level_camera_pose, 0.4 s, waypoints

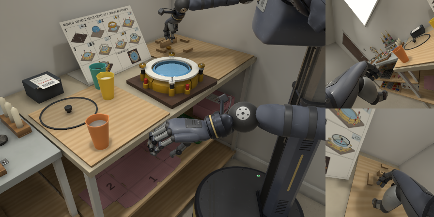R 36 488 1396, 0 100 -1, -38 1 92, 40, tips 15 19 124, 24 74 125, 6 74 125, -10 40 66, -21 39 59. L 0 480 514, -50 87 0, 87 50 -1, 44, tips 15 -18 124, 21 -76 125, 4 -77 125, -12 -77 121, -27 -78 109. Base. Camera 1396, 0 56 83, 100 1 0
R509622599500600499462501592040t500500500i500500500m500500500r500500500l500500500 L500620378450587500587550499044t500500500i500500500m500500500r500500500l500500500 B500500500

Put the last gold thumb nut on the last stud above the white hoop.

R509625617500600499506501600040i501501501r500500499l501500499 L500620378450587501587550499044
